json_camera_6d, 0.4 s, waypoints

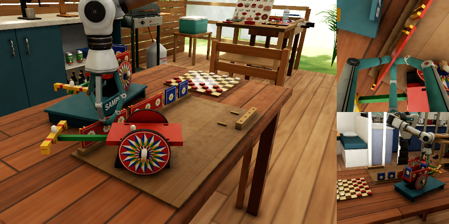R -172 25 764, -2 91 41, 83 24 -51, 2, tips 0 -9 199, 3 4 199, -6 5 198. Base. Camera 410, 2 -91 -41
{"arm": {"position": [-0.172, 0.025, 0.764], "rotation": [0.560, -0.328, 0.761, 0.828, 0.240, -0.506], "gripper": 0.002, "thumb": [0.000, -0.009, 0.199], "index": [0.003, 0.004, 0.199], "middle": [-0.006, 0.005, 0.198]}, "base": [0.000, 0.000, 0.000]}

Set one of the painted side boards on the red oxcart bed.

{"arm": {"position": [-0.172, 0.023, 0.762], "rotation": [0.560, -0.328, 0.761, 0.829, 0.240, -0.506], "gripper": 0.010, "thumb": [0.000, 0.006, 0.193], "index": [-0.014, -0.008, 0.190], "middle": [0.010, -0.005, 0.191]}, "base": [0.000, 0.000, 0.000]}
